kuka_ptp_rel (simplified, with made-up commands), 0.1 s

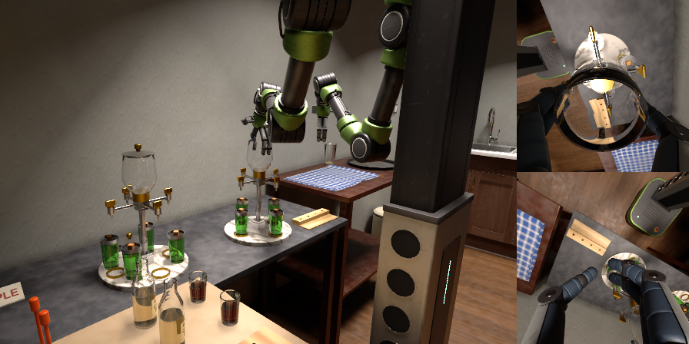R joints 19 9 125 -23 -99 -155, 475 -398 406, 0 0 -100, -58 82 0, 15, tips 0 -16 145, 12 16 147, -12 15 147. L joints -38 36 75 -13 -73 -161, 609 -163 364, -1 0 -100, 95 -32 -1, 91, tips 0 54 145, 12 -55 147, -12 -55 147. Torso joints 841. Base. Camera -383 845 608, 68 -69 -23, -71 -71 2

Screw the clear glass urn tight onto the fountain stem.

R: GRIP(14.4)
L: PTP_REL {A1 -0.44, A2 0.34, A3 -0.59, A4 -2.54, A5 -0.91, A6 3.96}
L: GRIP(94.0)
L: SET_thumb({thumb_x 0.0, thumb_y 1.5, thumb_z -0.1})
L: SET_index({index_x 0.0, index_y -1.3, index_z 0.0})
L: SET_middle({middle_x 0.0, middle_y -1.2, middle_z 0.0})
